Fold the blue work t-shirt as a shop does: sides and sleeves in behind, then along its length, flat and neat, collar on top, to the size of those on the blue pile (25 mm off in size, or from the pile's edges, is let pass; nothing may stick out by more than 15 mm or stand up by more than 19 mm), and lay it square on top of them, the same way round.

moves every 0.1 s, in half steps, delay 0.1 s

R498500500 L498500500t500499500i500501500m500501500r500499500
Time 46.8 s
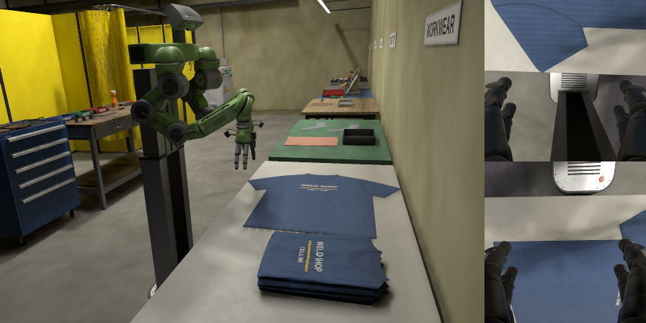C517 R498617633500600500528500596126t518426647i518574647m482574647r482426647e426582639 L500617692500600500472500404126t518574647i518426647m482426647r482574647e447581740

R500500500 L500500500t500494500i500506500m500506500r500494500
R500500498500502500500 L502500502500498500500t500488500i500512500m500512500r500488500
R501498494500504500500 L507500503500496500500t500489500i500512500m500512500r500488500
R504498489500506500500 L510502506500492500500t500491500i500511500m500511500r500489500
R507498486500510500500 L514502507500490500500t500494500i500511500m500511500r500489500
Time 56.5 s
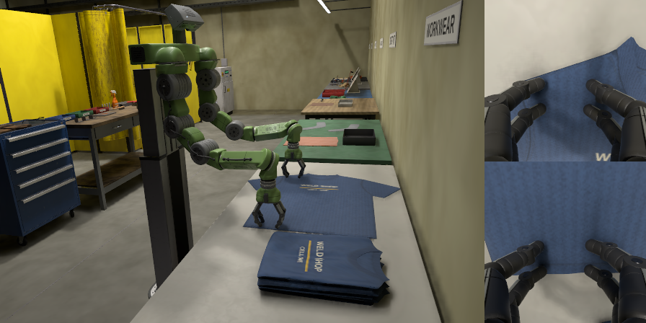C517 R519662574501600499596499472050t518467647i518533647m482533647r482467647e455599619 L561662718500600500596500472049t518533647i518467647m482467647r482533646e485600730

Lt500501500
R498506500 L498506500
Rt500499500
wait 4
Rm500501499
Ri500501499
Lr500501501
Rr500500501
Rm500501501
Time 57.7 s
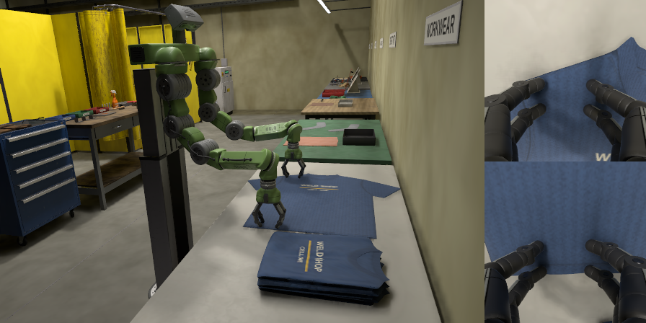C517 R519663574500600499596499472050t518467646i518533646m482533646r482467646e456599619 L561662718500600500596500472050t518533647i518467647m482467646r482533646e485600729

Ri500501501
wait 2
Rt500504500i500496500m500496500r500505500 Lt500495500i500505500m500505500r500495500
Ri500495500
Rt500505500m500495500r500505500 Lt500495500i500505500r500495500
R498504502t500505500i500495500m500495500r500505500 Lt500495500i500505500m500505500r500495500
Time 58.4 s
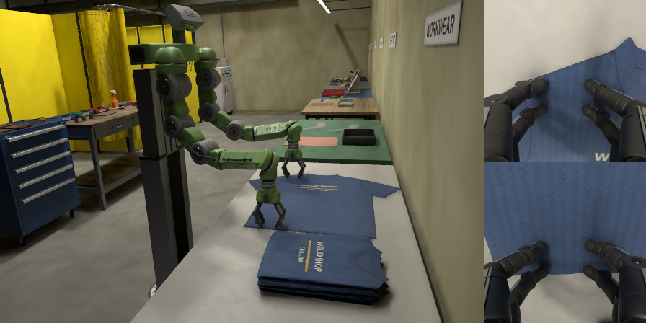C517 R519662574500600499596499472045t518470646i518531646m482531646r482470647e456599618 L561662718500600499596500472043t518529647i518470647m482470646r482530647e485600730

Rt500505500i500495500r500505500 Lt500495500i500505500r500495500
Rt500505500m500496500r500505500 Lt500495500i500505500m500505500r500495500
R498506500t500505500i500495500m500496500r500505500 Lt500495500i500505500m500504500r500495500
Rt500505500i500495500m500496500r500505500 Lt500495500i500505500m500504500r500495500
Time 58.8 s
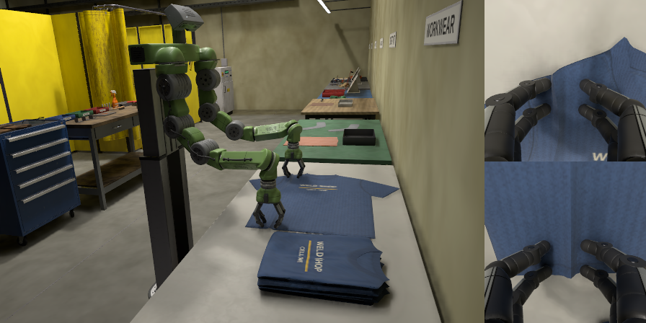C517 R519662574500600499596499472035t518476646i518526646m482527646r482475646e456599619 L561662718500600499596500472032t518524647i518475647m482474646r482525646e485600729

Rt500505500m500496500r500504500 Lt500495500i500505500m500504500r500495500
Rt500504500i500495500m500496500r500504500 Lt500495500i500505500m500504500r500495500
Rt500504500m500496500r500504500 Lt500495500i500505500m500504500r500496500
Rt500504500i500496500m500496500 L498508502t500495500i500505500m500504500r500496500
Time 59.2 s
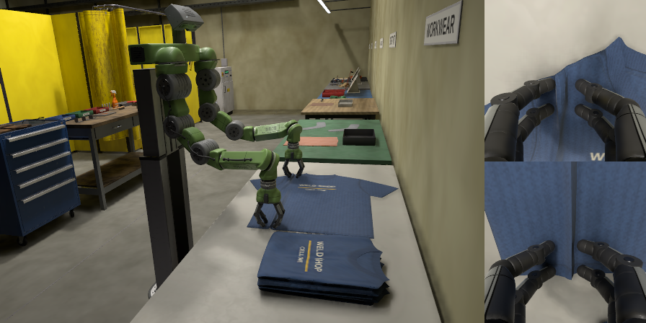C517 R519663574501600499596499472025t518481646i518522646m482522646r482480646e456599618 L561663718500600500596500472022t518519647i518481647m482479646r482520646e485600729

Rt500504500i500496500m500496500r500504500 Lt500495500i500505500m500504500r500496500
Rt500504500i500496500 L497506503t500495500i500505500r500496500
Rt500504500i500496500m500496500r500503500 Lt500495500i500505500m500504500r500496500
Rt500504501i500496501r500503501 Lt500495500i500505500r500496500
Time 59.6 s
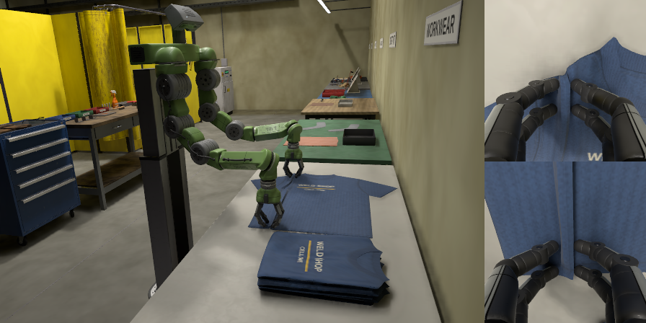C517 R519663574501600500596499472017t518486646i518518646m482519646r482484646e456599618 L562663718500600500596500472011t518513646i518486647m482483646r482516646e485600729

Rt500504501i500496501m500497501r500503501 Lt500495500i500505500m500504501r500496501
Rt500504500i500495500m500496500r500504500 L496508501t500495500i500505500r500496501
R497506503t500506499i500494499m500496500r500505500 Lt500495500i500506500m500504501r500496501
Rt500506499i500493499m500495500r500505500 L496508501t500494500i500506500m500505500r500494500
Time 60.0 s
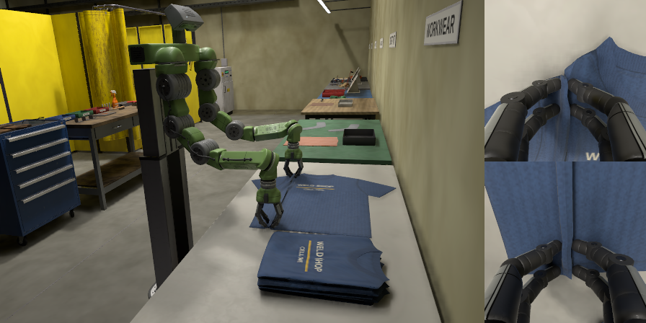C517 R519662574501600500596499472010t518490647i518515647m482516647r482486647e456599618 L562662718500600500596500472004t518509647i518488647m482486647r482512647e485600729

Rt500505500m500495500r500505500 L496506501t500499500i500502499m500505500r500494500
Rt500505500i500494500m500495500r500505500 Lt500500499m500506500r500494500
Rt500505500i500493499m500494499r500506499 Lm500506499r500493499
R496506501t500501499m500493499r500506499 Lm500507499r500497499
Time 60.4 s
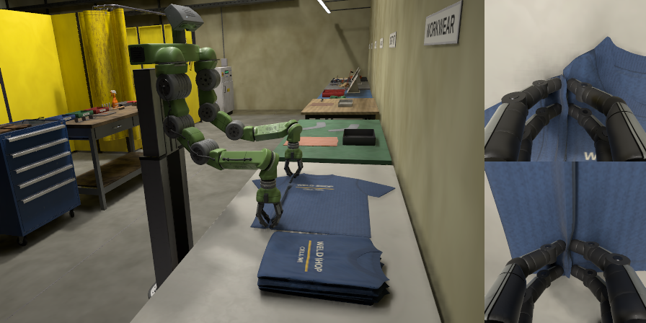C517 R519662574501600499596499472002t518494647i518513648m482513647r482490647e456599619 L562662718500600500596500472004t518509647i518488648m482489648r482508648e485600729

Rt500500499i500497498r500506499 Lt500489495i500515493m500515493r500485492
R498506500m500494499r500506499 Lt500480490i500527485m500527485r500473484
Ri500498499m500498500 L498506502t500474485i500536477m500536476r500463475
Rt500506498i500489496m500490496r500509496 Lm500535477r500464476
Rt500515493i500476489m500477488r500522488
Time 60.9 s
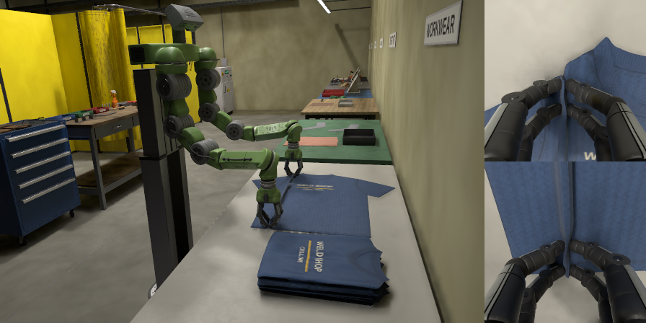C517 R519662574501600499596499472003t518494647i518512647m482511648r482493647e456599619 L561662718500600499596500472001t518506646i518490647m482491647r482507647e485600730

Rt500523487i500465480m500466479r500532479
Rt500524485i500463477m500464477r500535476
L498506500
R498506502r500534477
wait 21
R498504500 L498502502
R498502500 L498500502
R498496500 L498494500
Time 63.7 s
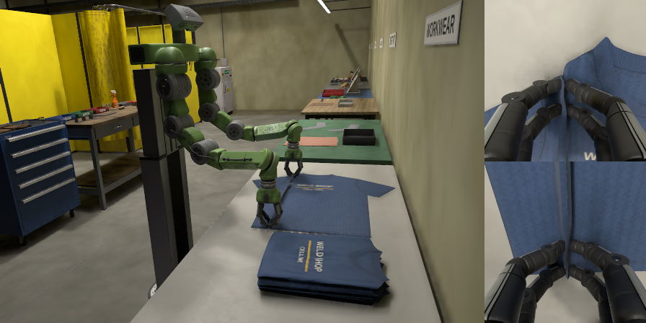C517 R519662574501600499596499472001t518495646i518512647m482510647r482493647e456599619 L561662718499600500596500472001t518506646i518489647m482491647r482507647e485600729

R498488500 L500488500
R500480500 L500480500500500498500
R502474500500500498500 L502474502
R502468500 L502470502
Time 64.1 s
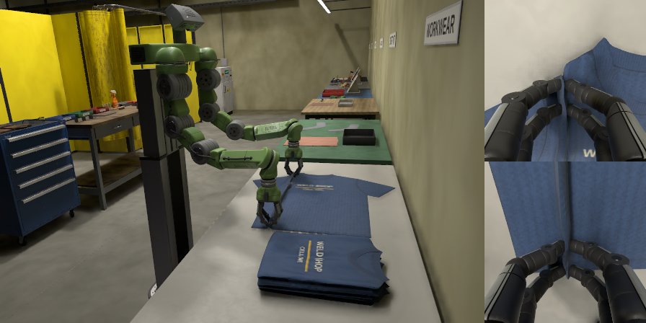C517 R519660574500600500596500472001t518495646i518512647m482510647r482493647e456599619 L562660718500600500596500472001t518506646i518489647m482491647r482507647e485599729

R504466499 L504466501500500498500
R508460498 L508462498
R510458498500500498500 L510458498
R513454495 L512454497500500498500
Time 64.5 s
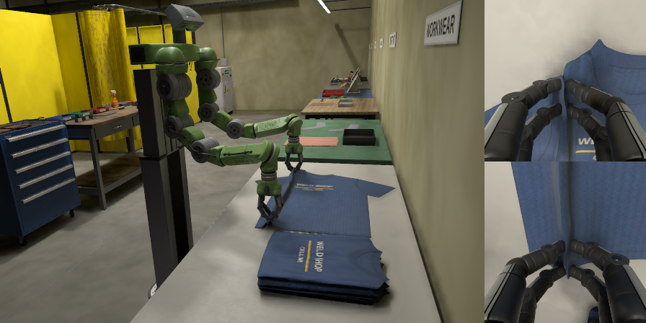C517 R520653573501600500596499472001t518495646i518512647m482510647r482493647e457597618 L563653718501600499596499472001t518506646i518490647m482491647r482507647e486597729

R513454495500500498500 L512452497
R515450495 L514450497500500498500
R516448497500500498500 L518448496
R518446496 L520446496500500498500
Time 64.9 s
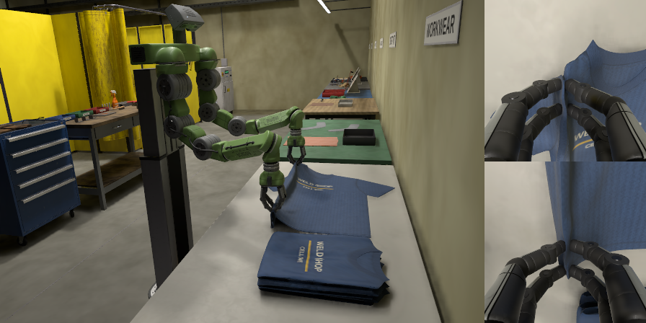C517 R524644572503600499596497472001t518495646i518512647m482510647r482493647e459593616 L566644717502600499596497472001t518506646i518490647m482491647r482507647e489594729

R519446494500500498500 L520446496500500498500
R521446493 L520446496500500498500
R523444493500500498500 L523444495499500496500
R523446493 L523446495
